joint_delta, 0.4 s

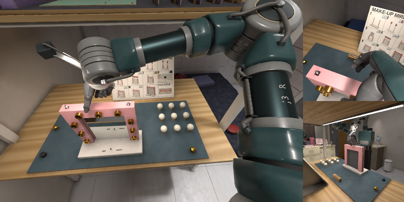R joints 119 28 -101 118 -103 67 -60, 479 84 296, -1 47 -88, 96 -23 -13, 66, tips 15 6 124, 23 87 126, 7 87 125, -10 40 66, -21 39 60. Torso joints 649. Base. Head -17 45. Camera 130 -27 593, 68 -21 -71, -29 -96 0

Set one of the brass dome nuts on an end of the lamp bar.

R498498499494499498497501t500500500i500500500m500500500r500500500l500500500 B498499500
